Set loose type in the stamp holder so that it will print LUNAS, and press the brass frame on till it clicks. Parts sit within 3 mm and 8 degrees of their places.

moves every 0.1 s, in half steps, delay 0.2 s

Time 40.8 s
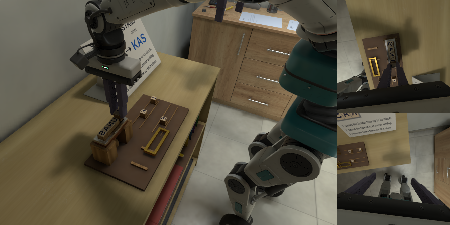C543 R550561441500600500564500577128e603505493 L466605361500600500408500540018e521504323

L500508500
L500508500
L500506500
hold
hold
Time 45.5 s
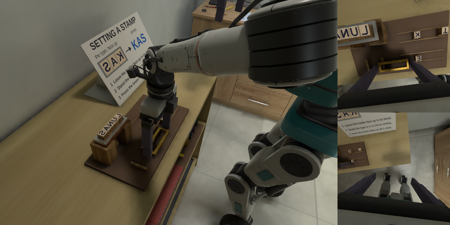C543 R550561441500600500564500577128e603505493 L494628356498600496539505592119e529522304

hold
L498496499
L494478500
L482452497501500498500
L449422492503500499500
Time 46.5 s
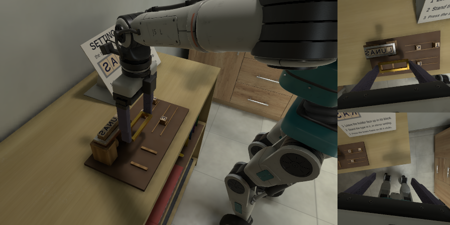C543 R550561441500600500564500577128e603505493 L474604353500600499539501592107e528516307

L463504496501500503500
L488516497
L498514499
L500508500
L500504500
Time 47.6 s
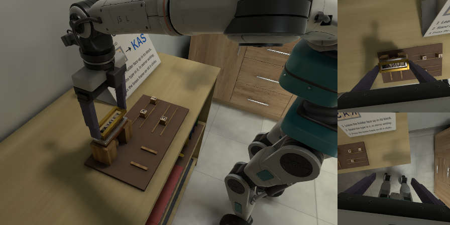C543 R550561441500600500564500577128e603505493 L462603351500600500540500592107e524515313

L500508500
L502510501
L502510501
L500510500
L500512500
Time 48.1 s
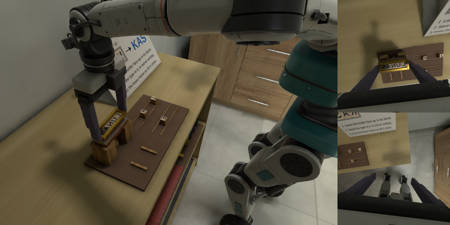C543 R550561441500600500564500577128e603505493 L463605351501600500540500592107e523515314

L500510500
L500510500
L500508500
hold
hold
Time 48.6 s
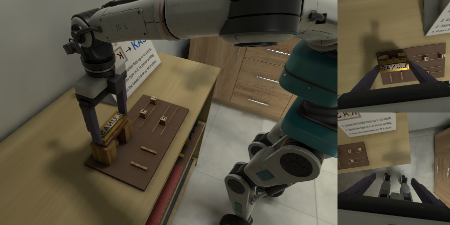C543 R550561441500600500564500577128e603505493 L462608351501600500540500592107e522515314

L500502500500500500510
L500502500500500500507
hold
hold
hold
hold
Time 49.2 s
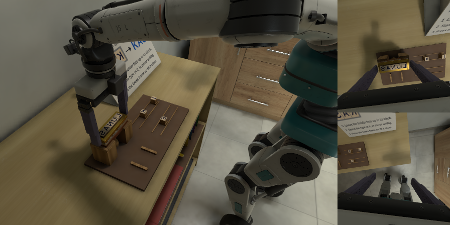C543 R550561441500600500564500577128e603505493 L462608351501600500540500592114e522516314

L500494500
L500486500
L500484500
L500488500
L500494500
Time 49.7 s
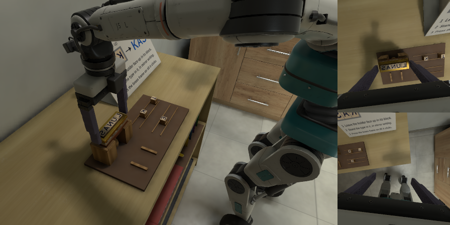C543 R550561441500600500564500577128e603505493 L462606351501600500540500592114e523515314

hold
L499500502501500503483
hold
L500500500500500500500
hold
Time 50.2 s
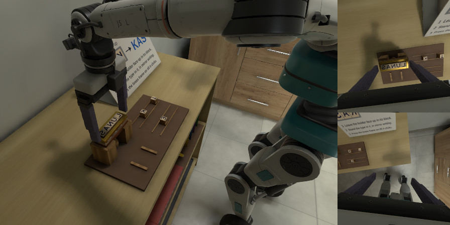C543 R550561441500600500564500577128e603505493 L462605351500600500540500592110e523515313

hold
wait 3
L500502500
L500506500
L500510500
L500512500
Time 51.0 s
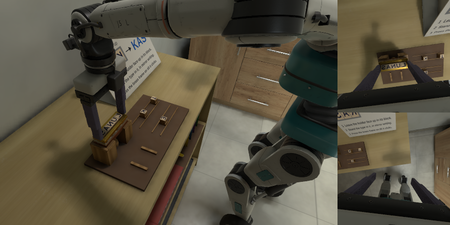C543 R550561441500600500564500577128e603505493 L462606351500600500540500592097e523515313

L500514500
L501518498
L501524498
L501528498
L500532500
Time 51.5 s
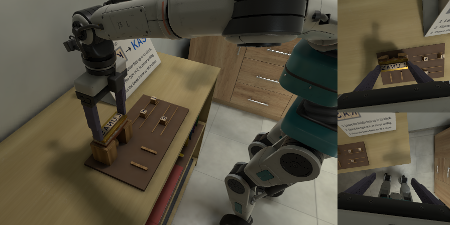C543 R551561441500600500564500577128e603505493 L462607351500600500540500592097e523515314

L500536500
L501542498
L496506500
L498506499
hold
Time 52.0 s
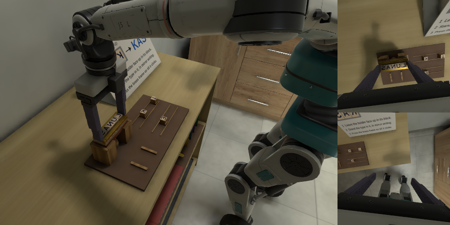C543 R551561441500600500564500577128e603506493 L462606351500600500540500592097e522515314

hold
hold
hold
L503504499
L504496500
L504484500500500500508
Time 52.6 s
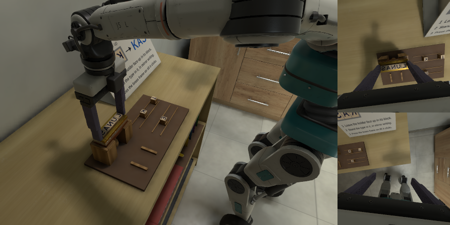C543 R550561441500600500564500577128e603505493 L462606351500600500540500592097e523515314

L501464498
L501448498
L500438500
L499436502
L500438500
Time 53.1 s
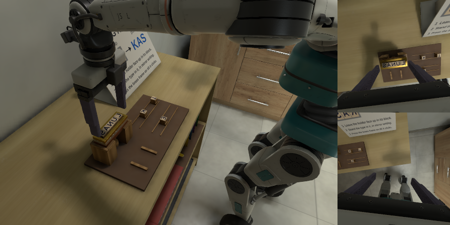C543 R550561441500600500564500577128e603505493 L463598351500600500540500592105e525513312

L500444500
L500458500
L500472500
L500486500
hold
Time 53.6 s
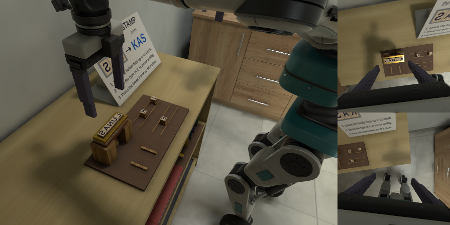C543 R550561441500600500564500577128e603505493 L462583351500600500540500592105e527509312

hold
hold
hold
hold
hold
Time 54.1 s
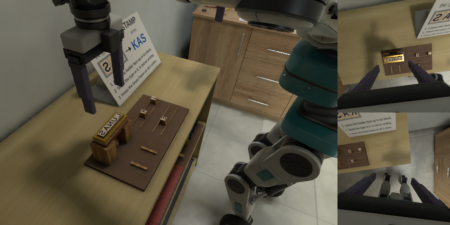C543 R550561441500600500564500577128e603505493 L462582351500600500540500592105e527509312

hold
hold
hold
hold
hold
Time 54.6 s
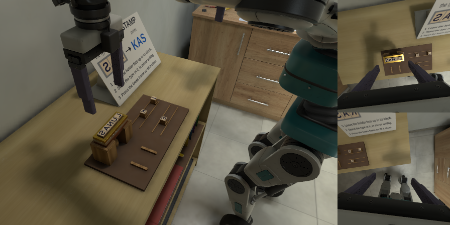C543 R550561441500600500564500577128e603505493 L462582351500600500540500592105e527509312

done
